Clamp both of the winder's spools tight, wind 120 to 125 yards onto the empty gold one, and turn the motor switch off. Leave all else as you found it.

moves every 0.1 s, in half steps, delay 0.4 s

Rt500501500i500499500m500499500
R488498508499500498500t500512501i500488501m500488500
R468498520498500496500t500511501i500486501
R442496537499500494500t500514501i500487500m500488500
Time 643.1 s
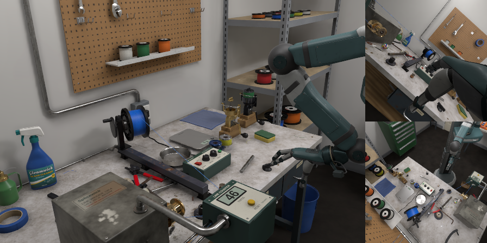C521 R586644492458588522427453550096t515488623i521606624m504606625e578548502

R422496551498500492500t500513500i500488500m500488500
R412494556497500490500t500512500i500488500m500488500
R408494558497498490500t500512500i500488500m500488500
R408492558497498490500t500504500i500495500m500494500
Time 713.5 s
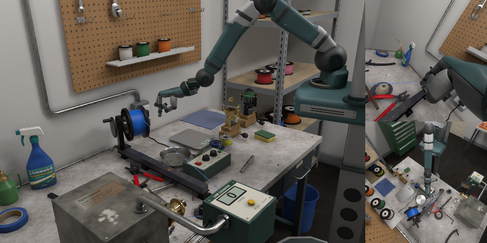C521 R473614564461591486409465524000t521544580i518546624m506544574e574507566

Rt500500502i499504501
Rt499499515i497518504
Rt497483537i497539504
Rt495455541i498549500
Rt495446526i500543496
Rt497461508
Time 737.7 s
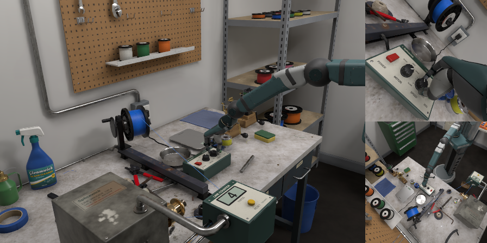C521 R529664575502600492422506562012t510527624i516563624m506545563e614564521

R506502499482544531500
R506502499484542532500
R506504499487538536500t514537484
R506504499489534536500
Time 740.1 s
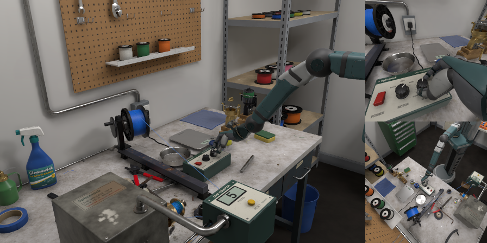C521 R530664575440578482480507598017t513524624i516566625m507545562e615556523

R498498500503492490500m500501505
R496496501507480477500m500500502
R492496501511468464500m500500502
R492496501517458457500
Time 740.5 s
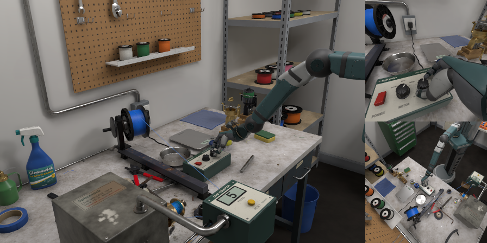C521 R529665575440578482480507598022t515520624i515572625m507542570e615556523

R492496501521450457500
R492494499523444459500
R492496497524442465500
R492498497526442470500
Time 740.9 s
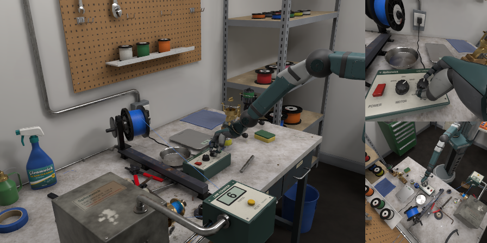C521 R529665575459589479465507593021t515521624i515572625m507543574e615556523

R493500495529440474500
R495498493531438476500
R497500492532440480500
R499502492532442484500
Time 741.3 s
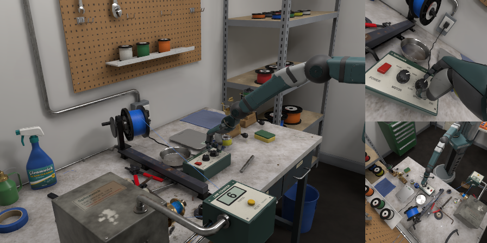C521 R529664575497599488429507570021t515521624i515572625m507543574e614563522

R499500494529454490500
R499500494521468493500
R499500496512482496500
hold
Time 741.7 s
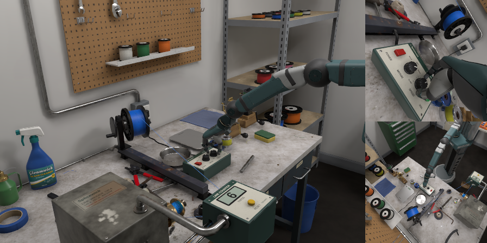C521 R528664575512599510408507539021t515521624i515572625m507543574e613564520

hold
hold
hold
Rt500501500
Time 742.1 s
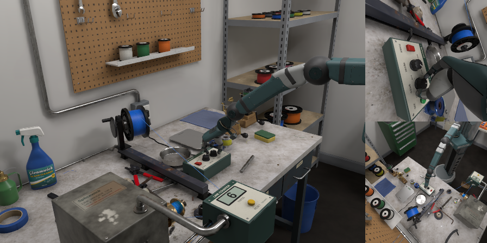C521 R528664575512596525402507520021t515521624i515572625m507543574e612562519

Rt500507500i500493500
Rt501512498i501489498m500501499
Rt501500500i500496500m500501500
Rt500501500
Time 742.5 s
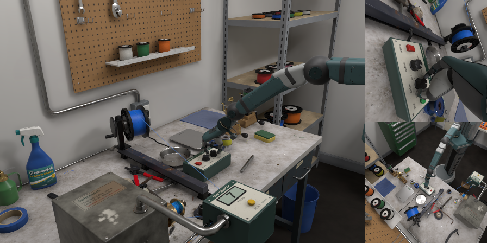C521 R528664575512596525402507520021t515521624i515572625m507543574e612562519

Rt501518495i502484495m500500499
Rt503534487i505469486m500500497
Rt505543480i507462480
Rt505541481m500500497
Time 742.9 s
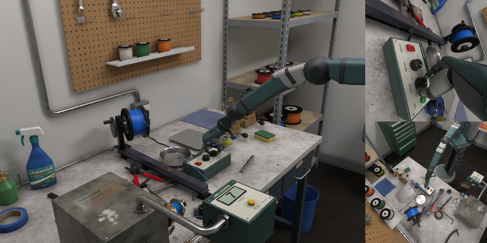C521 R528664575512596525402507520016t515524624i515566625m507544574e612562519

R500498498496506501500m500500497
R500498500490514503500t505541480i506463480m500500497
R501498504482526504500m500500497
R501498506477536507500
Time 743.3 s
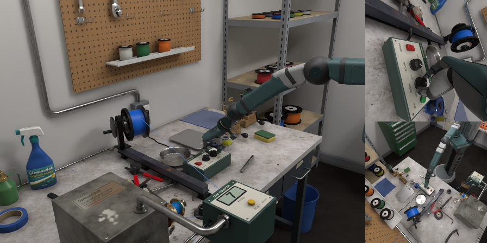C521 R528664575512596525402507520012t516527624i517564624m507544571e612562519

R501498506475544511500m500500497
R503498508474546514500
R503498508476546513500t511541480m500500497
R505498507476546515500
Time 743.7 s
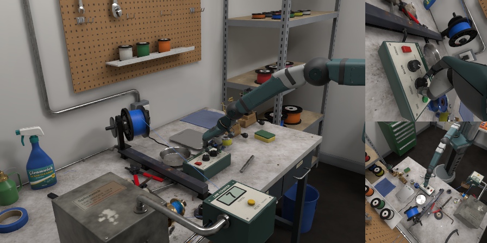C521 R528664575512598515406507533012t513527624i516564624m507544567e613563520

R505500505478546519500
R507500505479546521500t513541480m500501499
R506500503481546523500
R506502503481544525500t514541480
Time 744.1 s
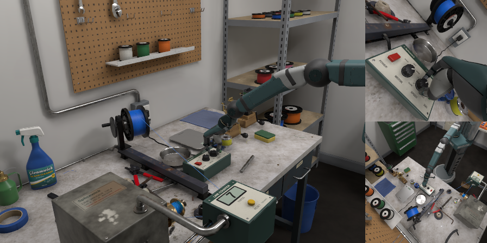C521 R528664575504600493421507560011t509527623i517563624m507544564e614564521

R508502501484542528500
R508502501484542532500
R508504501484540534500t514541480
R506504499487536536500
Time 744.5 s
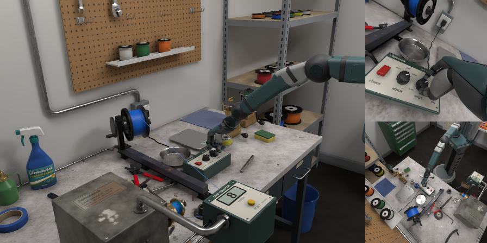C521 R529664575484597481443507582012t509527623i517563624m507545563e614561522

R506504499490530534500
R504504499493522527500
R502502500496512517500
R498502498t513542480i507464481
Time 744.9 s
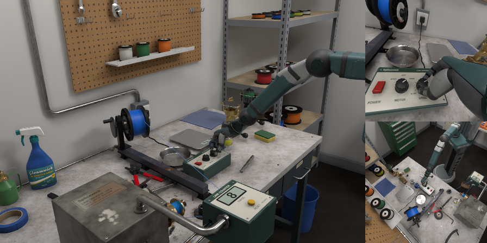C521 R529664575456587479468507594012t512527624i516564624m507545563e615556523

R498502498498502502500
hold
hold
Rt512541480i507465482
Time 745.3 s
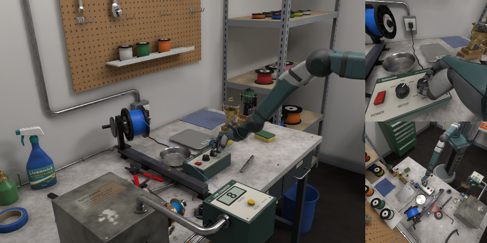C521 R530664575440578482480507598012t513527624i516564624m507545563e615556523

hold
hold
R498500500
hold
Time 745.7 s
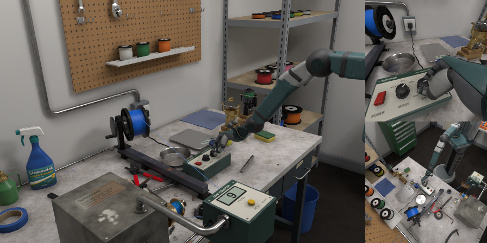C521 R530664575439578482480507598012t514527624i515564624m507545563e615556523

Rt512542479
hold
hold
R496500499
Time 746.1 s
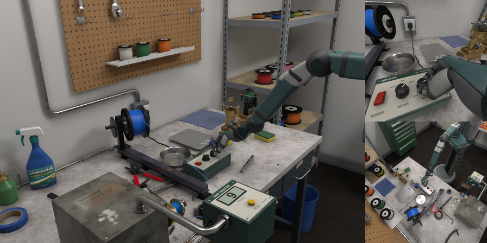C521 R530665575440578482480507598012t514527624i516564624m507545563e615556523

hold
hold
hold
hold
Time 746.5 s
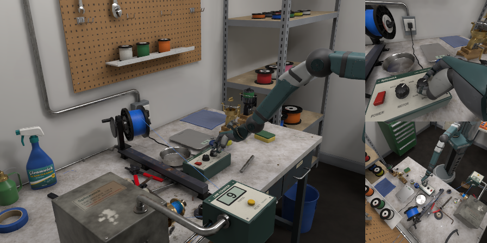C521 R530665575440578482480507598012t514527624i516564624m507545563e615556523

hold
hold
hold
hold
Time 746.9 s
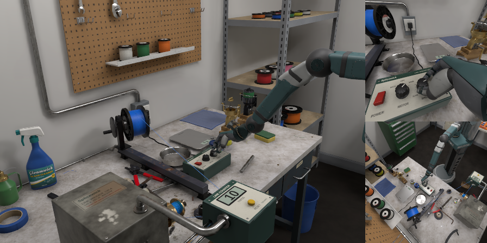C521 R530665575440578482480507598012t514527624i516564624m507545563e615556523

hold
hold
hold
Rt513542479i507465482
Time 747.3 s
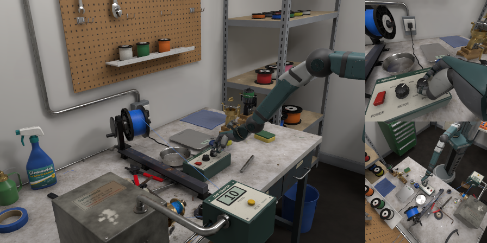C521 R530665575440578482480507598012t514527624i516564624m507545563e615556523

hold
hold
hold
hold
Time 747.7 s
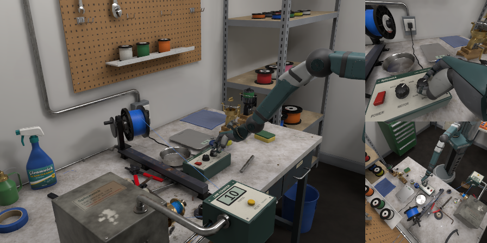C521 R530665575440578482480507598012t514527624i516564624m507545563e615556523

Rt512542479i507466483
hold
hold
hold
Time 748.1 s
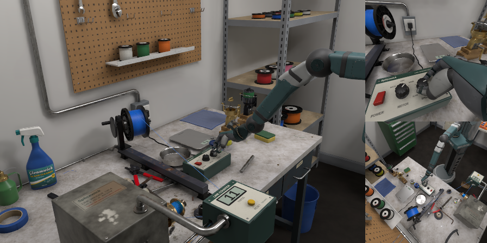C521 R530665575439578482480507598013t515527624i515563624m507545563e615556523

hold
hold
hold
hold
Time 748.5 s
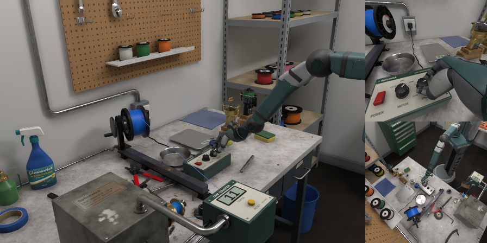C521 R530665575439578482480507598013t516527624i515563624m507545563e615556523

hold
hold
hold
hold
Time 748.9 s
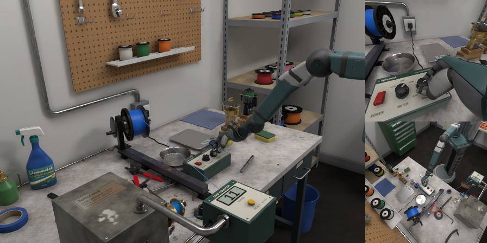C521 R530665575439578482480507598013t516527624i515563624m507545563e615556523

hold
hold
hold
hold
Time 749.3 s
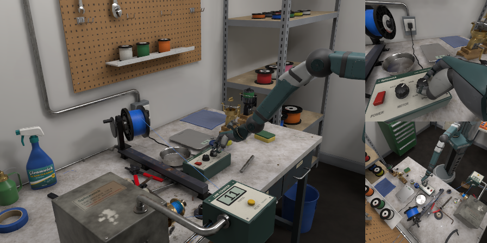C521 R530665575439578482480507598013t516527624i515563624m507545563e615556523

hold
hold
hold
hold
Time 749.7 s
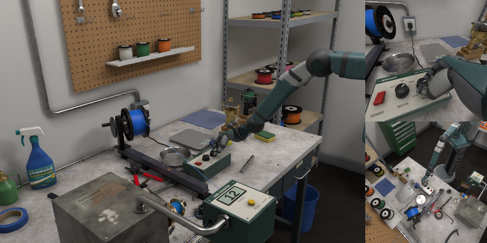C521 R530665575439578482480506598013t516527624i515563624m507545563e615556523

hold
hold
hold
hold
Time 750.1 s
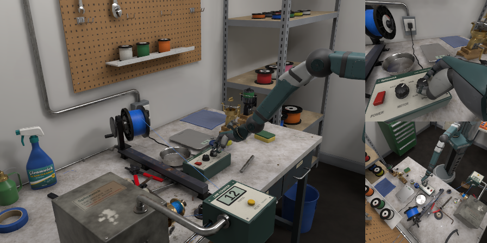C521 R530665575439578482480506598013t516527624i515563624m507545563e615556523

hold
hold
hold
hold
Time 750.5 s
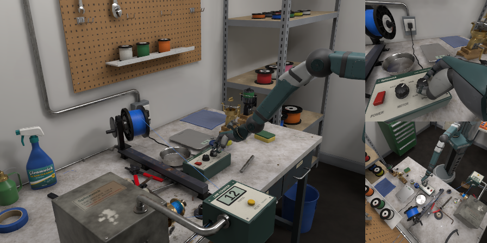C521 R530665575439578482480506598013t516527624i515563624m507545563e615556523

hold
hold
hold
hold
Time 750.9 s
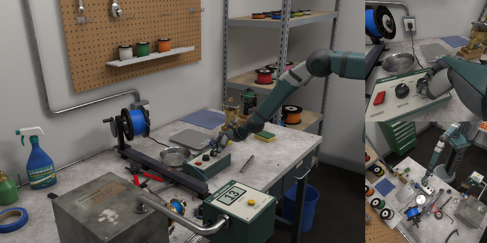C521 R530665575439578482480506598013t516527624i515563624m507545563e615556523

hold
hold
hold
hold
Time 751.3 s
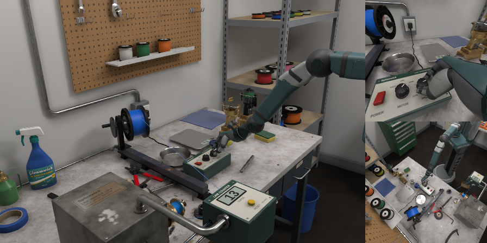C521 R530665575439578482480506598013t516527624i515563624m507545563e615556523

hold
hold
hold
hold
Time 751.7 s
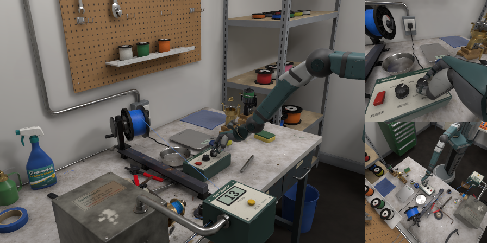C521 R530665575439578482480506598013t516527624i515563624m507545563e615556523

hold
hold
hold
hold
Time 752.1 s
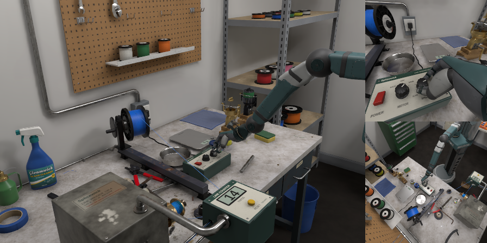C521 R530665575439578482480506598013t516527624i515563624m507545563e615556523

hold
hold
hold
hold
